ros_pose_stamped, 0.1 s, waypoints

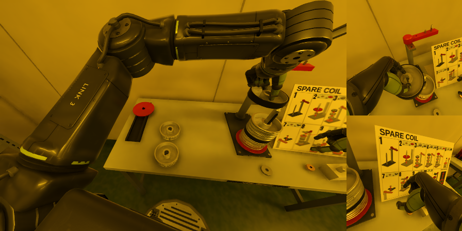R 477 -422 135, 27 31 -91, 88 -47 10, 29, tips 15 16 124, 15 77 126, 6 43 74, -10 41 66, -22 40 59. L 489 -175 301, 9 -42 -90, -98 -21 0, 17, tips 15 -24 124, 16 -68 125, 7 -45 63, -10 -43 56, -22 -42 50. Base. Head 17 45. Camera 99 22 514, 67 21 -71, 30 -95 0
right_pose: {position: {x: 0.4771, y: -0.4215, z: 0.1348}, orientation: {x: -0.834, y: -0.511, z: -0.199, w: 0.062}}
right_gripper: {position: 0.0289}
right_thumb: {thumb_x: 0.0150, thumb_y: 0.0163, thumb_z: 0.1245}
right_index: {index_x: 0.0149, index_y: 0.0771, index_z: 0.1256}
right_middle: {middle_x: 0.0065, middle_y: 0.0433, middle_z: 0.0740}
right_ring: {ring_x: -0.0098, ring_y: 0.0406, ring_z: 0.0664}
right_little: {little_x: -0.0218, little_y: 0.0395, little_z: 0.0591}
left_pose: {position: {x: 0.4894, y: -0.1754, z: 0.3014}, orientation: {x: 0.759, y: -0.613, z: 0.172, w: 0.137}}
left_gripper: {position: 0.0172}
left_thumb: {thumb_x: 0.0154, thumb_y: -0.0243, thumb_z: 0.1240}
left_index: {index_x: 0.0156, index_y: -0.0685, index_z: 0.1254}
left_middle: {middle_x: 0.0065, middle_y: -0.0446, middle_z: 0.0629}
left_ring: {ring_x: -0.0103, ring_y: -0.0430, ring_z: 0.0559}
left_little: {little_x: -0.0220, little_y: -0.0416, little_z: 0.0504}
base: {forward: 0.0000, left: 0.0000, turn_left: 0.000}
head: {pan: 0.302, tilt: 0.792}

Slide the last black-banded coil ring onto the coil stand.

right_pose: {position: {x: 0.4772, y: -0.4226, z: 0.1341}, orientation: {x: -0.835, y: -0.511, z: -0.195, w: 0.062}}
right_gripper: {position: 0.0293}
right_thumb: {thumb_x: 0.0153, thumb_y: 0.0162, thumb_z: 0.1244}
right_index: {index_x: 0.0149, index_y: 0.0770, index_z: 0.1256}
right_middle: {middle_x: 0.0065, middle_y: 0.0434, middle_z: 0.0732}
right_ring: {ring_x: -0.0098, ring_y: 0.0406, ring_z: 0.0666}
right_little: {little_x: -0.0214, little_y: 0.0395, little_z: 0.0582}
left_pose: {position: {x: 0.5043, y: -0.2231, z: 0.3014}, orientation: {x: 0.759, y: -0.613, z: 0.172, w: 0.137}}
left_gripper: {position: 0.0031}
left_thumb: {thumb_x: 0.0173, thumb_y: -0.0445, thumb_z: 0.1184}
left_index: {index_x: 0.0183, index_y: -0.0478, index_z: 0.1192}
left_middle: {middle_x: 0.0065, middle_y: -0.0446, middle_z: 0.0628}
left_ring: {ring_x: -0.0107, ring_y: -0.0424, ring_z: 0.0557}
left_little: {little_x: -0.0216, little_y: -0.0416, little_z: 0.0503}
base: {forward: 0.0001, left: -0.0006, turn_left: 0.000}
